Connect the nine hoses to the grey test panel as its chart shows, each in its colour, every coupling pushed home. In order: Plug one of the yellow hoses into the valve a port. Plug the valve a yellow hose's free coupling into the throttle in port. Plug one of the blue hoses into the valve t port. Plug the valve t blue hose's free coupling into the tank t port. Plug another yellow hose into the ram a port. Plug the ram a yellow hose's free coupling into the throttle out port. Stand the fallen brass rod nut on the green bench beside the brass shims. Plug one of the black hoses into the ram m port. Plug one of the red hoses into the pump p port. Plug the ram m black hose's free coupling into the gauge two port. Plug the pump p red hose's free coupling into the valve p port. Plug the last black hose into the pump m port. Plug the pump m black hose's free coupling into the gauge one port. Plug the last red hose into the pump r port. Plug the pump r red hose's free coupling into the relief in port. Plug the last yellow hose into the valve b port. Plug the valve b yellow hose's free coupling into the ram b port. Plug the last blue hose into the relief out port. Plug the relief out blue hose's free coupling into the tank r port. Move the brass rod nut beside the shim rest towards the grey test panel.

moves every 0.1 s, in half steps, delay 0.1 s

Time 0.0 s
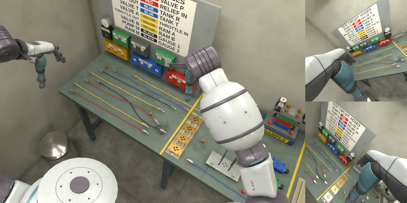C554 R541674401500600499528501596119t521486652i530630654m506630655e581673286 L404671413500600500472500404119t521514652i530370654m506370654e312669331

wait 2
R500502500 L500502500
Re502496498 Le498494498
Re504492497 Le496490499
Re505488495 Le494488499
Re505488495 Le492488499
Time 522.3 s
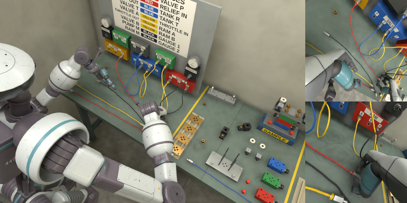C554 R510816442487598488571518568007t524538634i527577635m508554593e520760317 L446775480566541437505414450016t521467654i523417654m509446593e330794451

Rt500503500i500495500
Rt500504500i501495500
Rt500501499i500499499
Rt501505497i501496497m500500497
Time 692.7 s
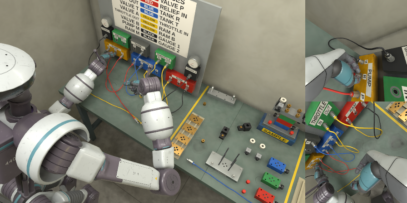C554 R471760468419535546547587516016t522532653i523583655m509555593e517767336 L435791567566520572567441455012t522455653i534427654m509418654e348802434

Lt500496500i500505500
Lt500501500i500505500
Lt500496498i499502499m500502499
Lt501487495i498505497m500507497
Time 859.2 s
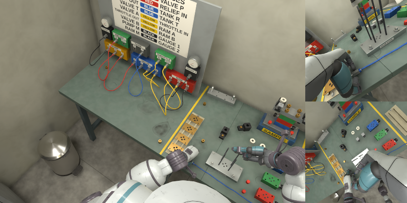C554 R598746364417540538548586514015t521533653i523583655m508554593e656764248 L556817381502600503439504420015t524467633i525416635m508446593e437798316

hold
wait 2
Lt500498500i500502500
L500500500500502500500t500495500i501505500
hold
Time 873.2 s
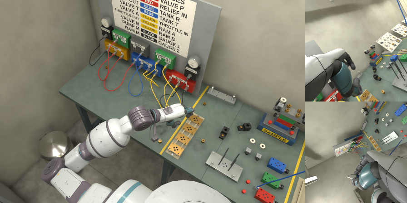C554 R641646331416456532483577561001t522542653i524572654m508556578e672743235 L541742403548585523424553462019t524470633i525414635m509445592e401762342

R474502516e495510517
R491500506e499504504
hold
hold
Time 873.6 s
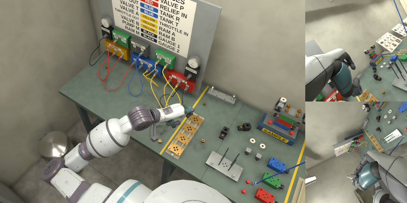C554 R635646335417456533483577561001t522542653i524572654m508556578e671745238 L541742403548585523424553462019t524470633i525414635m509445592e401762343

R500500500
Le506506499
Le523530492
Le542552483
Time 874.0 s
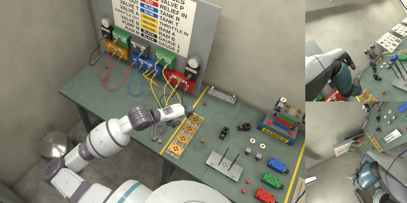C554 R635646334417456533483577561001t522542653i524572654m508556578e671745238 L541742403548585523424553462019t524470633i525414635m509445592e402762342

L500500500e551560480
Le556558481
Le558556481
Le562554482
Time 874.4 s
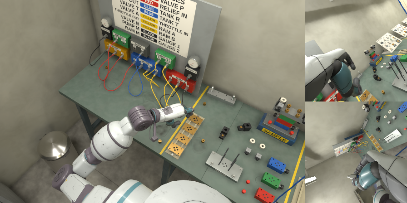C554 R635646334417456533483577561001t522542653i524572654m508556578e671745238 L541742403548585523424553463019t524470633i525414635m509445592e412774338

Le564550482
Le566548481
Le568544483
Le570542483
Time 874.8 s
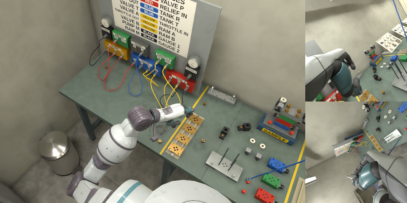C554 R635646334417456533483577561001t522542653i524572654m508556578e671745238 L541742403548584523424554463019t524470633i525414635m509445592e425785334

L500500500500498502500e572538482
Le574534484
L500500500e576532484
Le577530486
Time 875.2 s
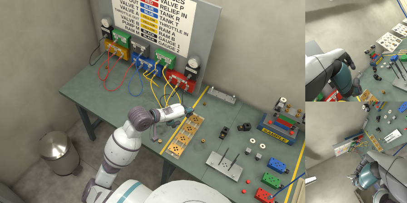C554 R635646334417456533483577561001t522542653i524572654m508556578e671744238 L541742403548585523424553462019t524470633i525414635m509445592e441794330

Le569522487
hold
hold
hold
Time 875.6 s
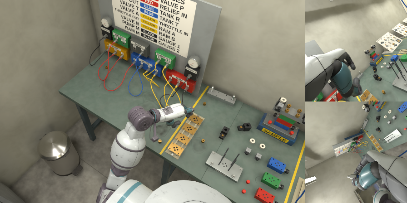C554 R635646334417456533483577561001t522542653i524572654m508556578e671744238 L542742403548585524424553462019t524470633i525414635m509445592e454799328

hold
hold
hold
hold
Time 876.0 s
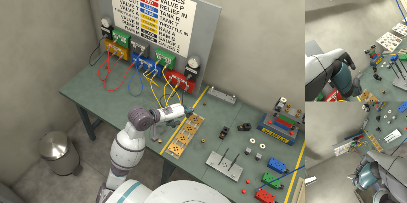C554 R635646334417456533483577561001t522542653i524572654m508556578e671745238 L541742403547585523424553462019t524470633i525414635m509445592e454799328

B500501500
B500503500
B500505500
B501507500
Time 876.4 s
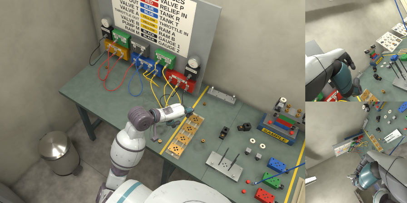C554 R635646335417456533483577561001t522542653i524572654m508556578e670745239 L541742403547585524424553462019t524470633i525414635m509445592e453799328

B501510500
B501512500
B501513500
B501515500
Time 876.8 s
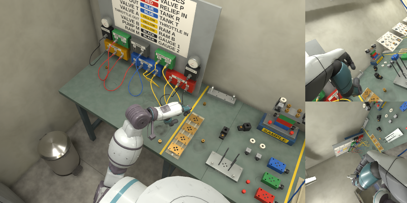C554 R632646337417456533483577561001t522542653i524572654m508556578e667745241 L538742406547585524424553462019t524470633i525414635m509445592e450799331

B501517500
B501519500
B502521500
B502523500
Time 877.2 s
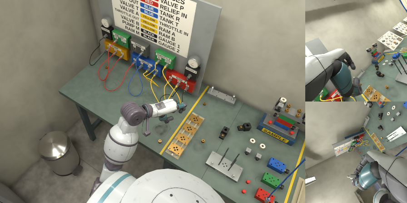C554 R626646341417456533483577561001t522542653i524572654m508556578e662744245 L532742410547585524424553462019t524470633i525414635m509445592e444799335

B502524500
B502526500
B502528500
B502529500
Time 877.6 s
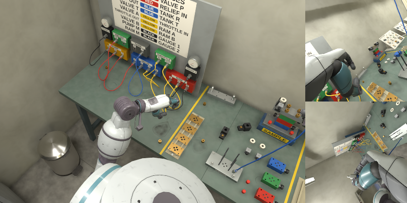C554 R619646347417456533483577561001t522542653i524572654m508556578e654745252 L525742416547585523424553462019t524470633i525414635m509445592e436799341

B502530500
B502532500
B503533500
B503534500
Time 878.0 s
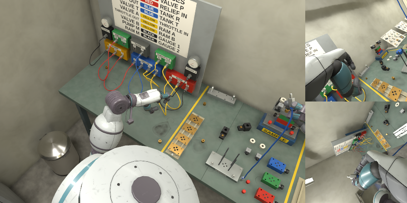C554 R608646356417456533483577561001t522542653i524572654m508556578e643745260 L514742425547585524424553462019t524470633i525414635m509445592e426799349

B503535499
B503537499
B503538500
B502538500
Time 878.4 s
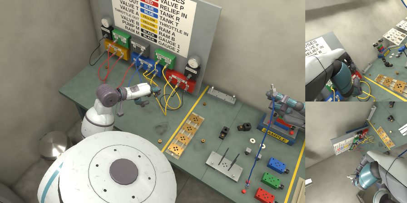C554 R596646365417456533483577561001t522542653i524572654m508556578e631745269 L502742434547585523424553462019t524470633i525414635m509445592e414799359

B502539500
B503540500
B503540500
B503540500
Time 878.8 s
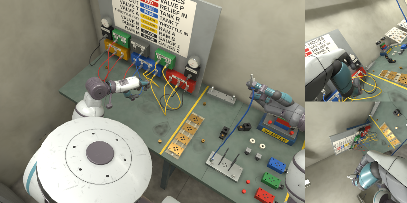C554 R582646376417456533483577561001t522542653i524572654m508556578e618745280 L489742444547585523424553462019t524470633i525414635m509445592e401799369

B503541500
B503541500
B503541500
B503541500
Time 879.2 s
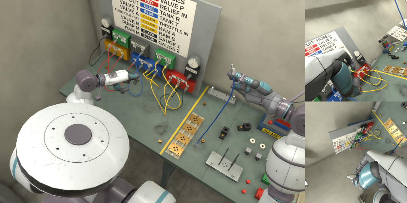C554 R569646387417456533483577561001t522542653i524572654m508556578e604745290 L475742455547585523424553462019t524470633i525414635m509445592e387799380

B503541500
B503541500
B503541500
B503541500
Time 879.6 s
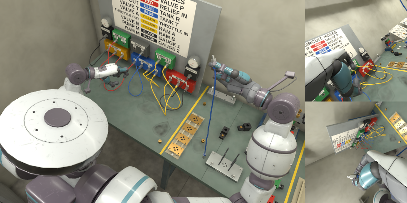C554 R555646398417456533483577561001t522542653i524572654m508556578e590745301 L461742466547585523424553462019t524470633i525414635m509445592e373799391

B503540500
B503539499
B503538499
B503538500
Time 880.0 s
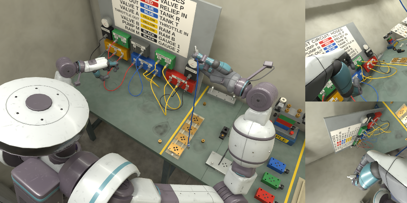C554 R541646408417456533483577561001t522542653i524572654m508556578e577745312 L448742477548585523424553462019t524470633i525414635m509445592e360799402

B503537500
B503536500
B503534500
B503533500
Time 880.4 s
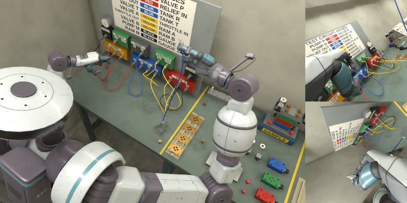C554 R529646418417456533483577561001t522542653i524572654m508556578e564745322 L435742487548585523424553462019t524470633i525414635m509445592e347799412

B502532500
B502531500
B502530500
B502528500
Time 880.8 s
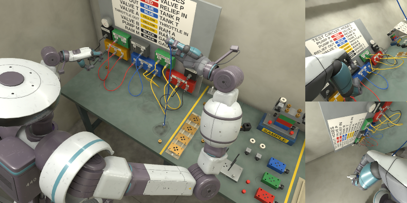C554 R519646426417456533483577561001t522542653i524572654m508556578e553745331 L426742495547585523424553462019t524470633i525414635m509445592e336799421

B502526500
B502525500
B502523500
B502521500
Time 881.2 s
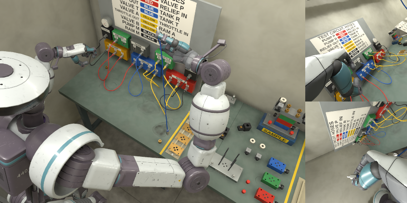C554 R509646434417456533483577561001t522542653i524572654m508556578e544745338 L415742503548585523424553462019t524470633i525414635m509445592e327799428

B501520500
B501518500
B501516500
B501514500
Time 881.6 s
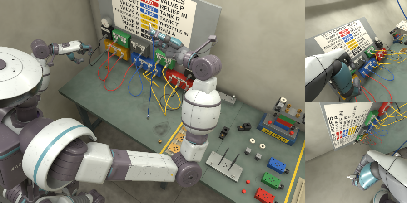C554 R503646439417456533483577561001t522542653i524572654m508556578e537745343 L409742508548585523424553462019t524470633i525414635m509445592e321799433

B501512500
B501510500
B501508500
B500506500
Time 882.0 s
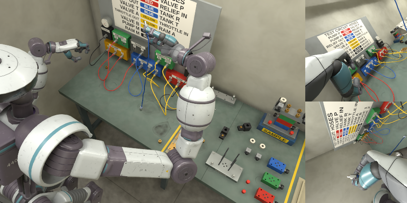C554 R498646443417456533483577561001t522542653i524572654m508556578e533745347 L404742512548585523424553462019t524470633i525414635m509445592e316799437

B500504500
hold
hold
hold
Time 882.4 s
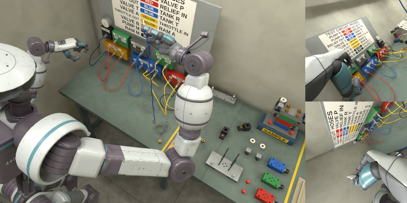C554 R496646444417456533483577561001t522542653i524572654m508556578e532745348 L403742513548585523424553462019t524470633i525414635m509445592e315799438

hold
R485516508 L486512512
R470532517 L470526525
R459546523 L454544540
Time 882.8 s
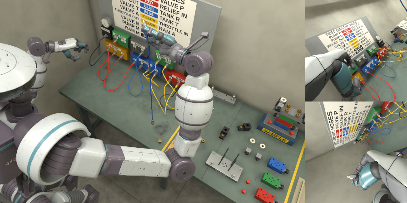C554 R496647444417456533483577561001t522542653i524572654m508556578e531745348 L402743514547585524424553462019t524470633i525414635m509445592e314798437

R457552523 L443552550e469502471
R463558520500500502500 L440558554e473502472
R472558517 L443554550e474500478
R482558511 L456544540e479500485
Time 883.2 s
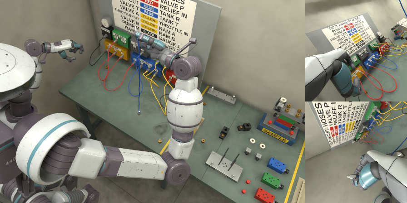C554 R487658449417455533483577561001t522542653i524572654m508556578e527754347 L391753523548585523424553462019t524470633i525414635m509445592e308799431

R485556508 L468530527
R489556506 L484514515
R493554505
R493554507e473534486
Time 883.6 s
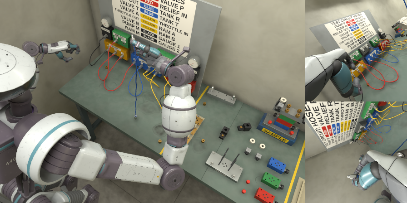C554 R483671451417455533482577561001t522542653i524572654m508556578e521762343 L383760530548585523424553462019t524470633i525414635m509445592e304799429

R489556508
R484558513498500498500
R480558515495502497500
R475558518495504497500
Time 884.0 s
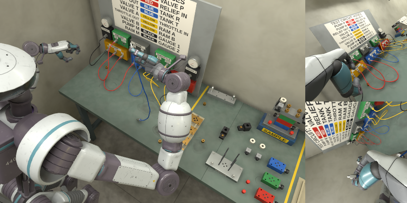C554 R481683453417455533483577561001t522542653i524572654m508556578e516769340 L383760530548585523424553462019t524470633i525414635m509445592e304799429

R467560523493504495500
R460560529491506495500e483520495
R455556534491506493500e484516501
R451556538489508494500e488512504
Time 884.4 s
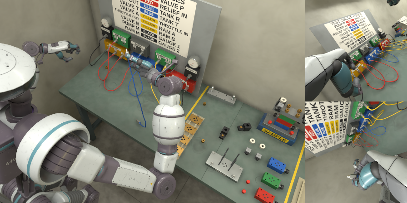C554 R474696458417459538487580558001t522542653i524572654m508556578e512773337 L384760529548585523424553462019t524470633i525414635m509445592e304799429

R447552539489508492500
R447556539489508492500
R449552539489508492500
R447554539487510492500
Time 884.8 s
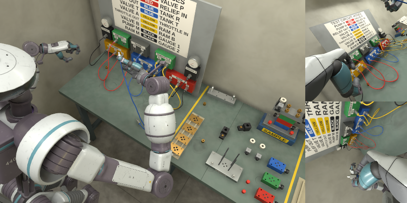C554 R463708466417467545494585552001t522542653i524572654m508556578e510775339 L383760530548585523424553462019t524470633i525414635m509445592e304799429

R447554539487510492500
R449556539487510492500
R451556538484510490500e483512531
R453556538484510490500e483512535
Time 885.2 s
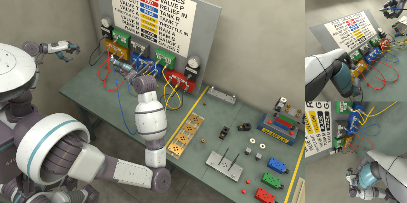C554 R453719474418474552501589545001t522542653i524572654m508556578e508777343 L383760530547585523424553462019t524470633i525414635m509445592e304799429

R453558538484512490500
R455562538482512489500
R455558538482512487500
R457560537480514487500
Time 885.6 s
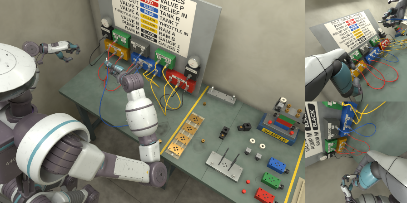C554 R442733483422488561512594533001t522542653i524572654m508556578e503780351 L383760530547585523424553462019t524470633i525414635m509445592e304799429

R457562537480514487500
R457562537480514487500
R457562537480514487500
R459562537478514487500
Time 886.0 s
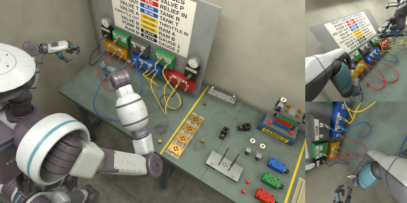C554 R432748491427505569523596518001t522542653i524572654m508556578e498782361 L383760530547585523424553462019t524470633i525414635m509445592e304799429

R461560537480514487500e448518557
R466550530484512488500e431530548
R473538521487510492500e429532536
R486520512491506495500e455518521
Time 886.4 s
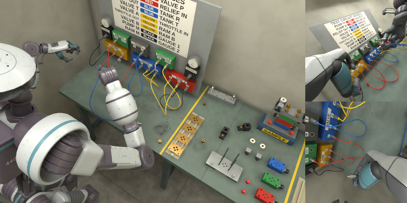C554 R424761499435521573532595502001t522542653i524572654m508556578e487786372 L384760530547585523424553462019t524470633i525414635m509445592e304799429

Re483506509
hold
hold
hold
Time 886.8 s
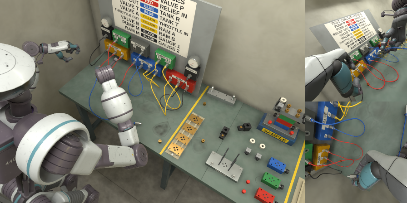C554 R423764501438525574534594498001t522542653i524572654m508556578e481788375 L383760530548585523424553462019t524470633i525414635m509445592e304799429

R507496517500508500500 L514510486498492502500
R516494536498518498500 L531522467496484503500
R525492555495528497500e482488552 L550536447497474505500e549532427
R531490568493534497500e478482566 L564542435497468507500e564536409
